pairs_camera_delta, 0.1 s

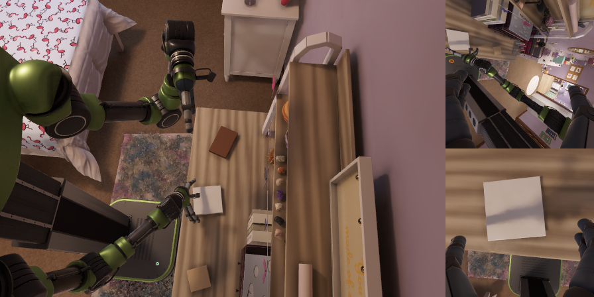R -124 240 1480, 42 29 86, 8 93 -36, 126, tips 0 -94 133, 12 93 134, -12 93 134. L -93 -77 893, 7 93 37, 10 36 -93, 126, tips 0 88 137, 12 -87 138, -12 -87 138. Camera 1539, 0 -35 -94

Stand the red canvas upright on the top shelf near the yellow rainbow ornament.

R: position x=+3 y=+2 z=+5 rotation rx=+0.1 ry=+0.0 rz=+0.0 thumb thumb_x=+0 thumb_y=+0 thumb_z=+0 index index_x=+0 index_y=+0 index_z=+0 middle middle_x=+0 middle_y=+0 middle_z=+0 | L: position x=+0 y=+0 z=-1 rotation rx=+0.1 ry=+0.1 rz=+0.0 thumb thumb_x=+0 thumb_y=+0 thumb_z=+0 index index_x=+0 index_y=+0 index_z=+0 middle middle_x=+0 middle_y=+0 middle_z=+0
